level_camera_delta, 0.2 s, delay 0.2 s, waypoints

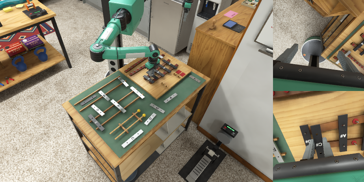R 115 974 1015, -1 100 0, 73 1 69, 23. L 408 744 1458, 0 100 0, -33 0 -94, 110. Base. Camera 1054, 0 76 65, 100 0 0

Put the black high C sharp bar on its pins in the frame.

R500504502500500500490 L501500500500500500500 B500500500
